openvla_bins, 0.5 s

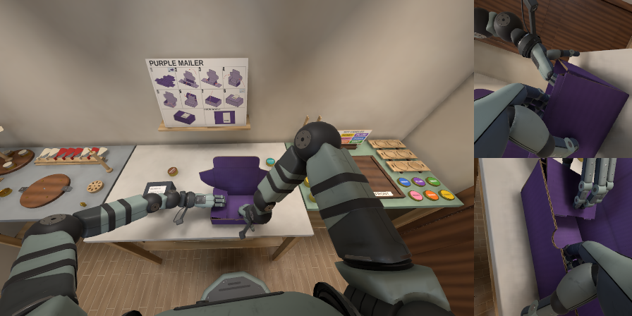R 42 277 693, 15 77 62, -54 -46 71, 76, tips 13 -5 104, 18 86 105, 3 82 105, -11 84 102. L -89 209 711, 44 33 83, -90 19 40, 51, tips 13 -7 104, 17 -70 105, 3 -71 106, -11 -71 102. Base. Camera 726, 0 -66 -75

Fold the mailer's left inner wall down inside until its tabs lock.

128 128 128 128 128 128 254 128 128 128 127 126 129 128 131 128 128 128 128 127 128 128 129 126 128 155 128 132 128 128 128 128 128 135 128 128 135 128 128 128 128
